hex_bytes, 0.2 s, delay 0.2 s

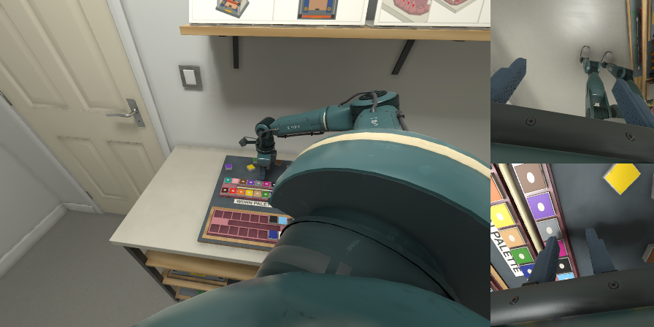R 69 530 543, -1 100 -1, 13 1 99, 35. L -466 232 -161, 0 100 0, 62 0 79, 110. Base. Head -52 41. Camera 589, 0 66 75, 100 0 0

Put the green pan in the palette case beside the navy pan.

8849E3801800800800AE8800800800800800800000800800800800800
